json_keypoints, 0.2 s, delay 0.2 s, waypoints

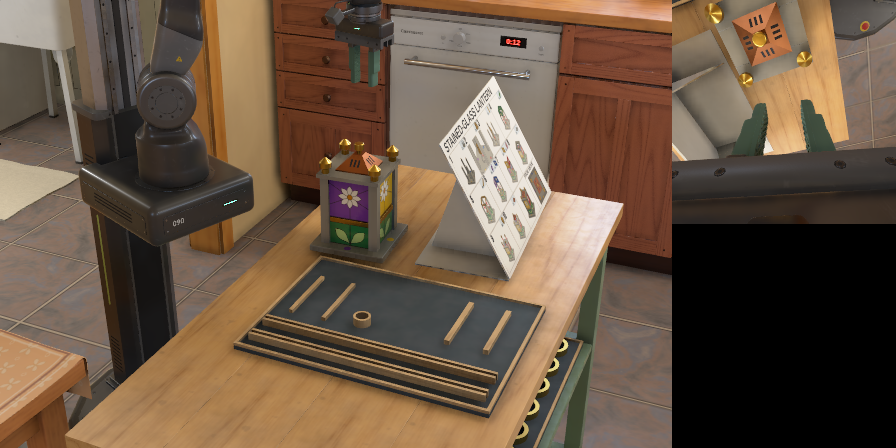R 331 292 334, 0 0 -100, -98 -18 0, 32. Base. Camera 1669 -991 958, -66 59 -46, 67 74 -1
{"arm": {"points": [331.3, 292.5, 454.3, 356.6, 296.9, 334.3, 305.6, 287.5, 334.4]}, "base": [0.0, 0.0, 0.000]}

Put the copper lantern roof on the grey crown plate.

{"done": true}
